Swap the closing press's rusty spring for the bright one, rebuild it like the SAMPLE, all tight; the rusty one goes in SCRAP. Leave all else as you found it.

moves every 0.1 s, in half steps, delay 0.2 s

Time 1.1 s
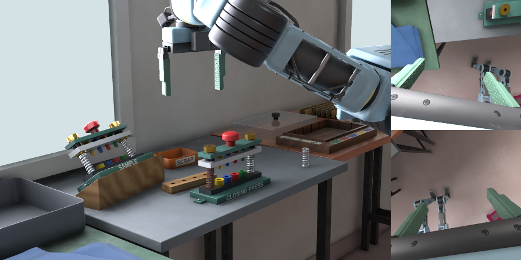C513 R682547686500600500588500548110e746505647 L502554571500600500587500549110e526516499

hold
B502501504
B507504515
B513509529
B519513543
B525517555
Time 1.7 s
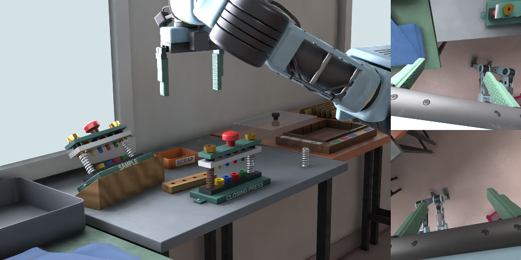C513 R677547687500600500586500551110e743505649 L500554567499600500586501551110e526516498

B529520564
B531521569
B532522572
B531522572
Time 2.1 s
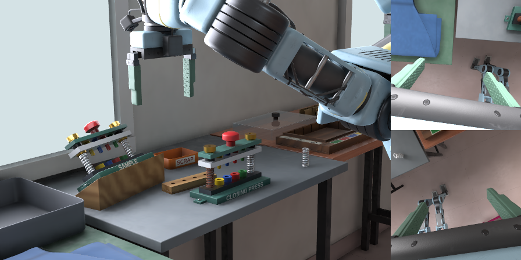C513 R634547695500600500574500567110e705505672 L485554542500600500574500567110e524516478

B530521569
B527519562
B523516552
B518512540
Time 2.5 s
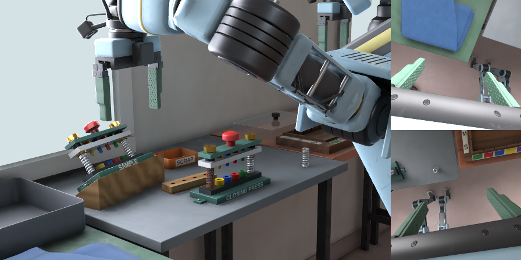C513 R589547694501600500559500581110e664505686 L475554513500600500559500581110e527516459

B512508527
B505504513
hold
hold
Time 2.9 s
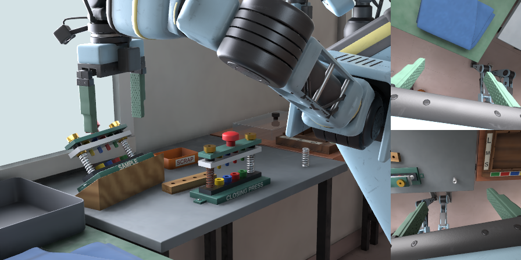C513 R570547690501600500552499586110e646505688 L472554500500600500551500586110e529516451

hold
hold
hold
hold
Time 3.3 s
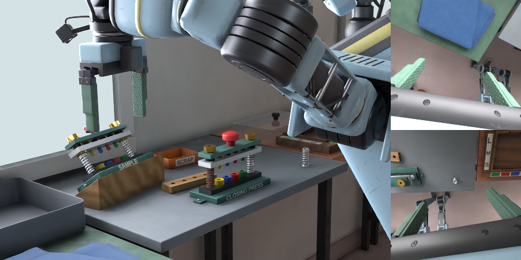C513 R571547690500600500552500586110e646505688 L473554500500600500551500586110e530516451

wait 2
R500500500500502500500
R503500503500504502500
R505498503500508502500
R509498506497514503500
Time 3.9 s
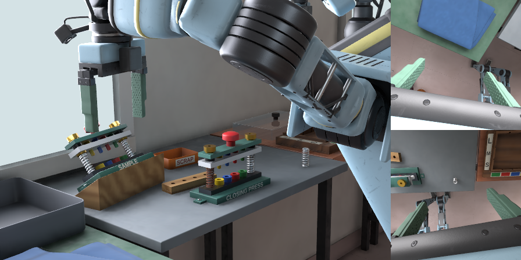C513 R571547690500600500552500585110e646505689 L473554500500600500551500586110e529516451

R511498507497518505500
R513498507497522505500
R515498508497524505500
R516498510494528507500e529508499
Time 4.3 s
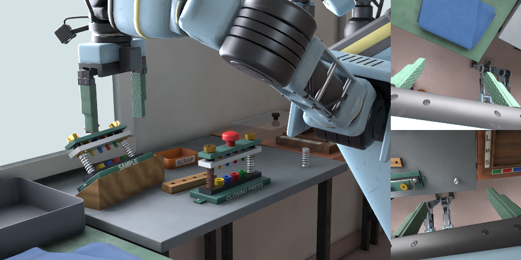C513 R572546691497600499560503580110e649507689 L473554500500600500551500586110e529516451

R518498510492532508500e532510497
R520498509492536508500e533516500
R520500509489538510500e534522502
R519502509487540509500e536524503
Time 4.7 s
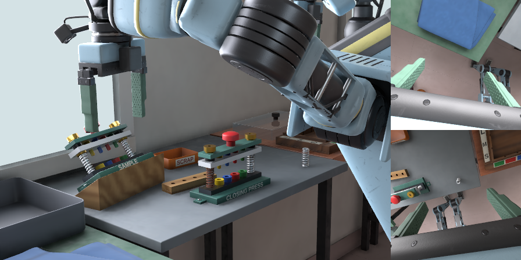C513 R576546693491599495577510563110e656510689 L473554500500600500551500586110e529516451

R519504509486542509500e536528503
R519504507483544510500e536532503
R517504506479546511500e536536503
R514506503477548511500
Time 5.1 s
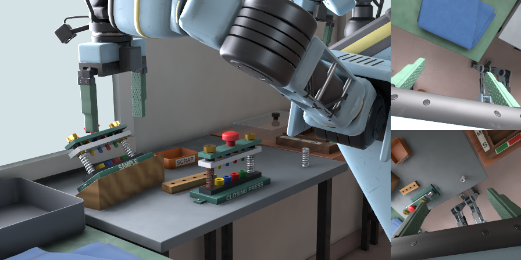C513 R580546695482598490590520539110e662514689 L473554500500600500551500586110e530516451

R511508498475548508500
R507510496471548508500e525544506
R501510494468548507500e523546506
R498510489466546506500e519552509
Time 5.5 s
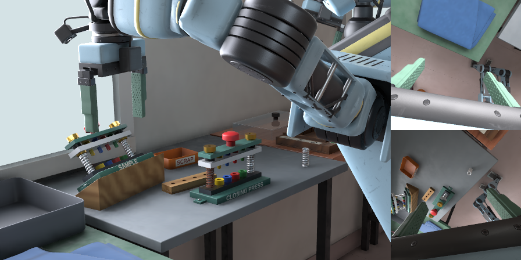C513 R583548695468593481595531496110e671526691 L473554500500600500551500586110e529516451

R493510486464544506500e514556510
R488508481460542505500
R485506478459540500500
R485510478460540495500e493550513
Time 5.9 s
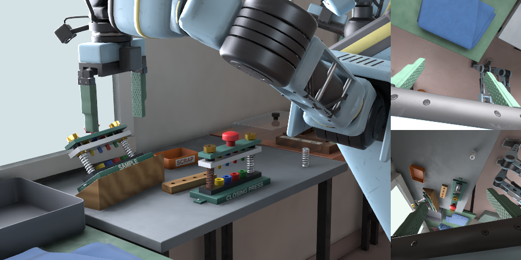C513 R582550692456585471585529456110e674538693 L473554500500600500551500586110e529516451

R489522485464540485500e491546512
R499538498471540475500e487538513
R505548505477542466500e485534511
R501548504480542464500e478534513 Le500500500
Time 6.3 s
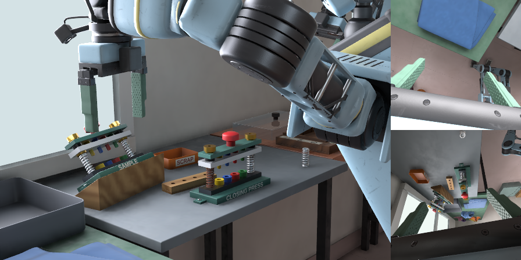C513 R579553689451578462571511430110e673546695 L473554500500600500551500586110e530516451

R490544500481540469500e471534518
R475540492478542470500e456534520
R460534478476538472500e447530522
R453524466473534475500e444524519
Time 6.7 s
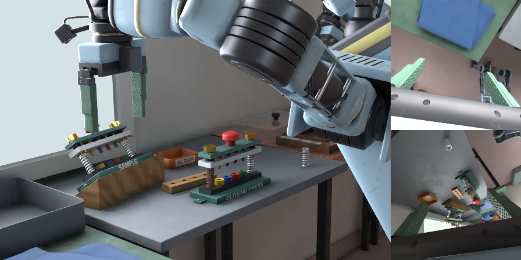C513 R578564689460584463542481411110e666555699 L473554500500600500551500586110e529516451

R450516459475532476500e440520519
R449514457477532474500e434512517
R449512455482530471500e435504515
R452508451486528472500e431494512
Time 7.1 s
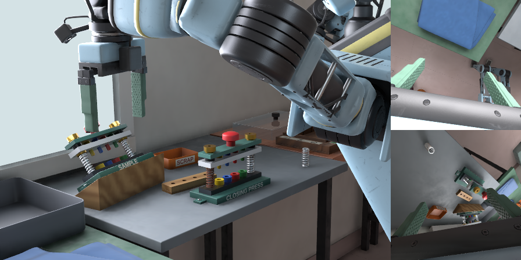C513 R568569681467584457513459410110e652560703 L473554500500600500551500586110e529516451

R456506450490528471500e436488509
R460506453494528472500e439480506
R463504456498530473500e437478504
R467504457501530471500e438476502
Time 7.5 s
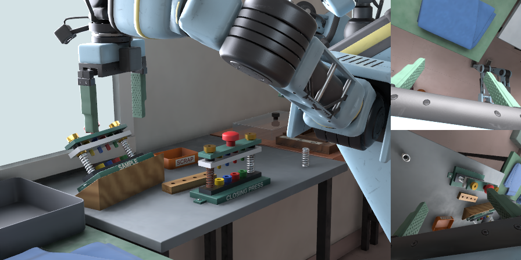C513 R559570672475586456487452414110e641558705 L473554500500600500551500586110e529516451

R471502458505528472500e441468498
R472498462508528477500e450462496
R477502468509528478500e452458493
R482504471511528478500e457460492 Le500498498
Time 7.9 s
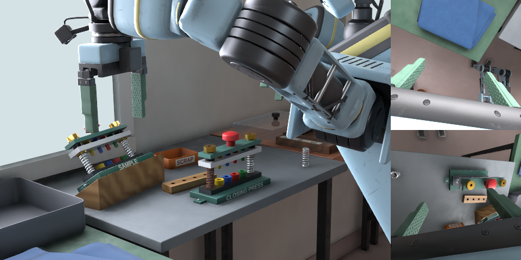C513 R552571663484591461459459419110e628553705 L473554500500600500551500586110e530516451

R483500475514528483500e462458489
R486504480514528485500e462462487
R487500485515528487500e466460486
R489500487515526487500e472462487
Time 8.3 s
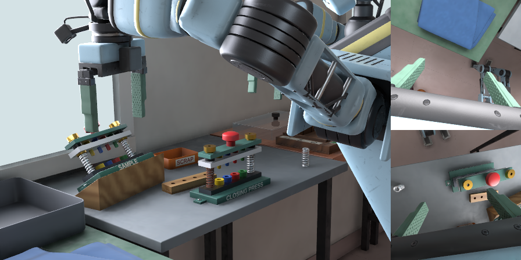C513 R547572656492596474434476429110e616542702 L473554500500600500551500586110e530516451

R492500490515524489500e473464485
R494500492514522491500e480466487
R495500495512520493500e483466486
R495498497512518495500
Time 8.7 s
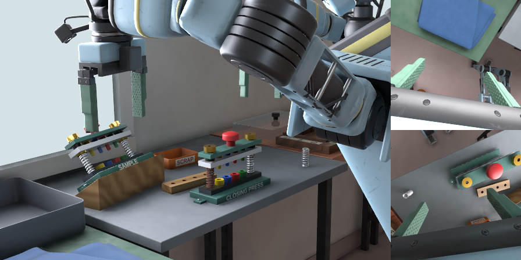C513 R545572654497599485421488439110e612535700 L473554500500600500551500586110e530515451

R496500499511516496500
R496500499509514498500e492478490
R498500501509512498500
R498498500506508499500
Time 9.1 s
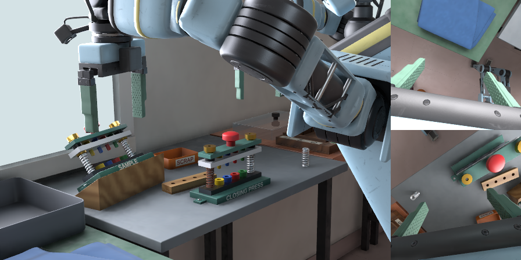C513 R544571653499600495413497451110e608530697 L473554500500600500551500586110e530516451

R498498500504506499500
hold
hold
hold
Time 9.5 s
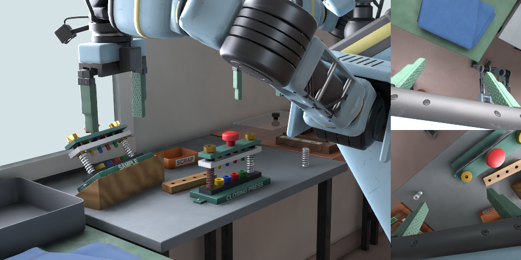C513 R543571653500600500410500457110e607527696 L473554500500600500551500586110e530516451

hold
L500502500502502500500
L499504498504504501500
L499508498506508499500
L499510498508512500500e502514490
L497514497510516500500e503518488
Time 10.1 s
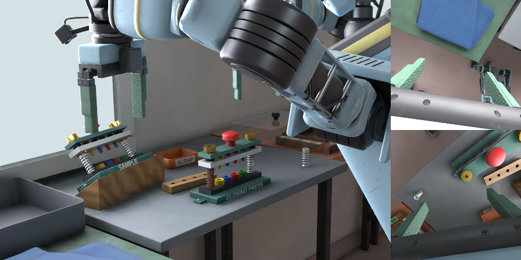C513 R543571653500600500410500457110e607527696 L473555500499600502553499585110e529518449

L497516497515520499500e500532484
L494522499516524500500e498538483
L493524502518530502500e498542483
L493526511521534505500e496550483
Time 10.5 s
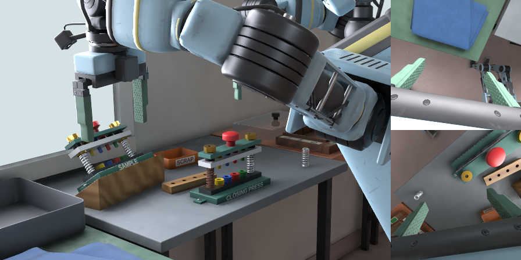C513 R543571653500600500410500457110e607527696 L472557500500600509562493578110e530522447

L492528517523536506500e491556486
L490530524525542508500e486560490
L490530535526546512500
L491528545527550515500
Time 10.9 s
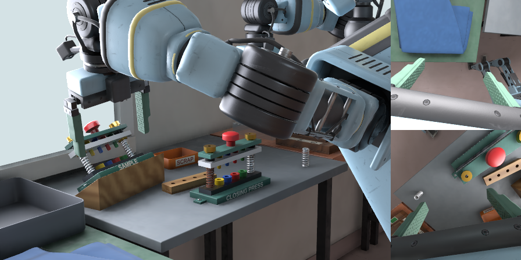C513 R543571653500600500410500457110e607527696 L471563502502597525580484558110e529532444

L491526555529554517500e471564508
L492522566528558519500
L494518579529560523500e457562525
Re500498500 L495520589529562525500e455552534
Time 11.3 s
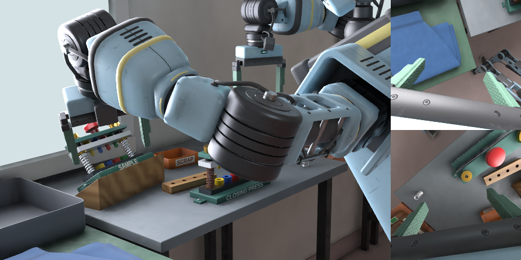C513 R543571653500600500410500457110e607527696 L469569511505590543597485521110e524546444

L501524597525566524500e445550549
L508526605519570523500e435548565
L515524610517572525500e435536573
L522516616516572527500e438524580
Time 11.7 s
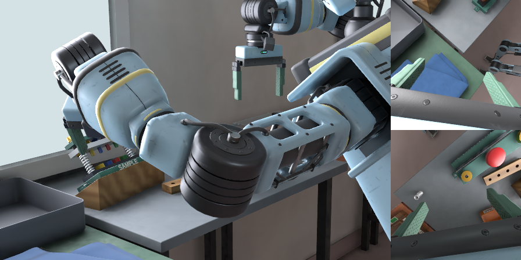C513 R543571653500600500410500457110e607527696 L468574531514582556596503472110e513559452

L529508618516574528500e440514588
L536502616513576532500e442500595
L541498613511576533500e448486599
L546492608508574535500e456476596
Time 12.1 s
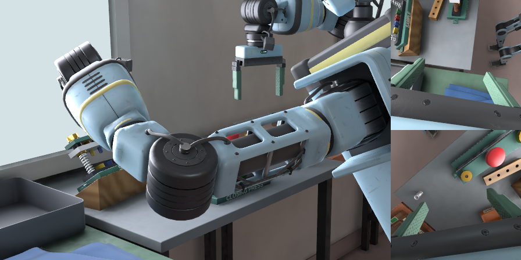C513 R543571653500600500410500457110e607526696 L474577559531580552558528423110e496565475

L548490600506572534500e465466596
L550490590504570534500e471454596
L548490581500568535500e480450594
L547490571498564534500e487446587
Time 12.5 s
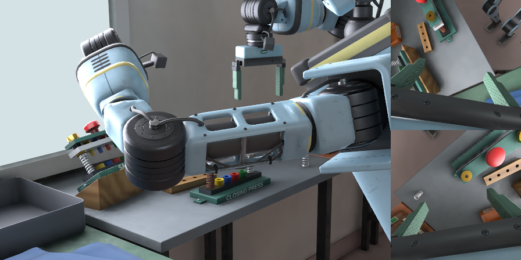C513 R543571653500600500410500457110e607526696 L482576579535585539507539408110e489560491

Re504496501 L545488562498560533500e495442579
Re504496501 L539492552495556530500e503444573
R500498500e504496501 L532490545493552529500e507442565
Re502502500 L528496536492546527500e509446558
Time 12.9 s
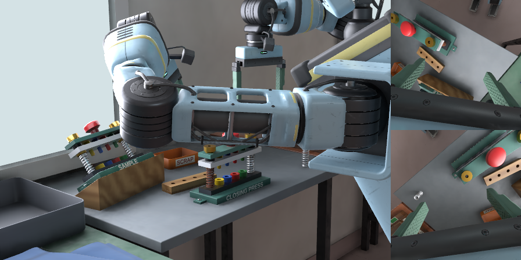C513 R543571653500600500410500457110e607526696 L494573597526595520448531420110e486545515

L526492531492540523500e514452553
L521494526493534521500e514458543
L514496518491528519500e514464534
L511496515492524515500e514468528
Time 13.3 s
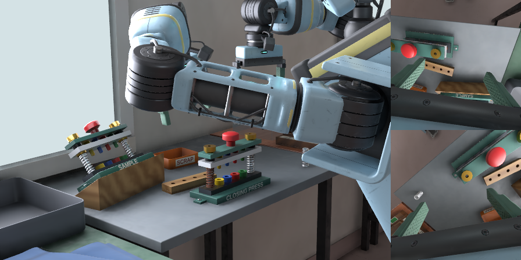C513 R543571653500600500410500457110e607526696 L500572605512599507420513441110e489535526

L508498510495518511500e511478523
L506496508496512509500e509482514
L503498503497508505500
hold
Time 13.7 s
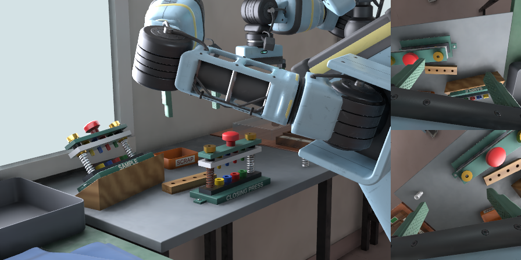C513 R543571654500600500410500457110e607526696 L502571607501600501411502455110e491529531

L500500500
hold
hold
R492512492500500500460 L508512510500500500460
R484526482500500500460 L516526518500500500460
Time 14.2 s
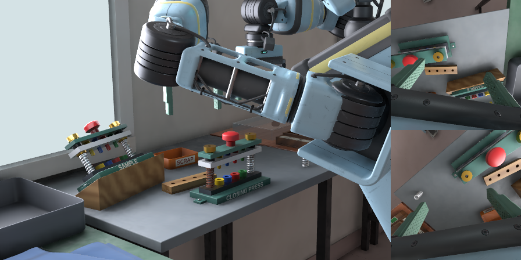C513 R543571653500600500410500457110e607526696 L502571608500600500410500457110e492529532

R474540471498500500460 L526540529500500500460
R470550464498500500463 L530550536500500498461
R474556469 L527556531
R482556479 L518556521e502518519
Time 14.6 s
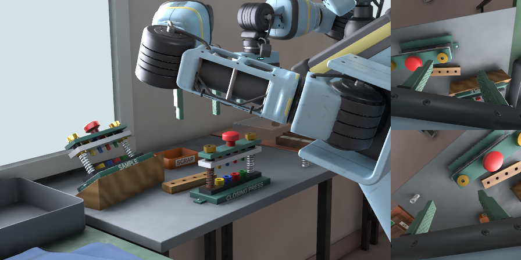C513 R539578649500600500410500457066e600529694 L507578613500600500410500457067e492532538

R492548490 L510546509e500512508
R499534496 L503534503e497518503
R500518500500500502500 L500520500e496516499
Le499502498
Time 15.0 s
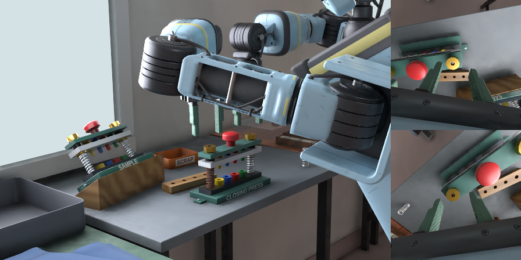C513 R536589645501600500410500457050e596533693 L510589616501600500409501457050e492537541

hold
hold
R505514503500500500489 L503516505500500500489
R509524506 L506528508
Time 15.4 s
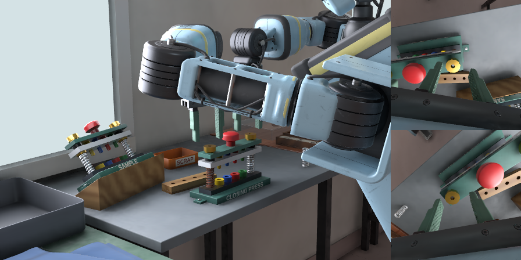C513 R536590645499600500410499457050e597533694 L510590616501600500409501457050e492537540

R507528506 L504532507
R503524505 L501526504
R501514502 L502516500
R500504500
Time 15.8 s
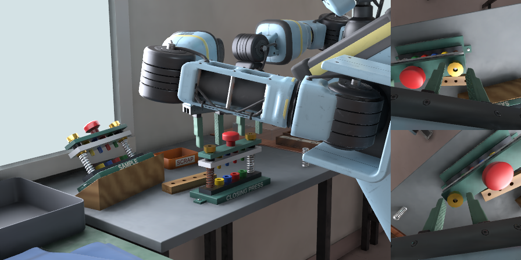C513 R537595646499600499410499457039e598536695 L511595618501600500409501458039e492540542

L500500500
hold
R500500500500498500461 L498500500500496500461
R500500500500486500500 L498500500500486500500
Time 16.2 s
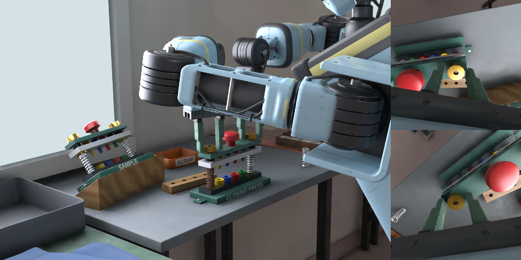C513 R537596646499600499410499457039e598536695 L511597618501600500409501458039e492541542

R500500500500468500500 L500498502500468500500
R500500500502438500500e498500500 L498498501500438502500e504488501
R500500500501410502500 L498498501498410501500
R500500500501396502500 L498498501498396500500
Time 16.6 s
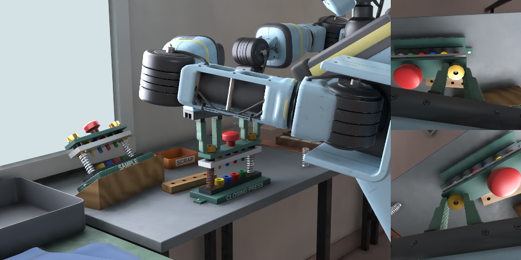C513 R537596646500600499418500442027e597537695 L511597618501600500418501442027e492541542

R500500500500394502500 L500498502498394500500e504484501
R500500500500394502500e498506500 L500498502498394501500
R500500500500396502500 L500498502498394501500
R500500500499396504500 L500498502498394500500
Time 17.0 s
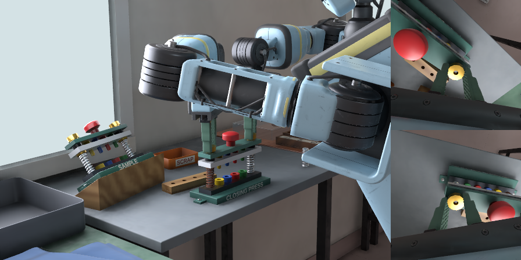C513 R537596646501600500491500400027e597539695 L511597618500600501490501401027e492537542

R500500500499394504500 L500498502498394500500e504484501
R500500500499394504500 L500498502498394500500
R500500500500394502500 L500498502496394499500
R500500500500396502500e500506502 L500498502496394499500e507484506
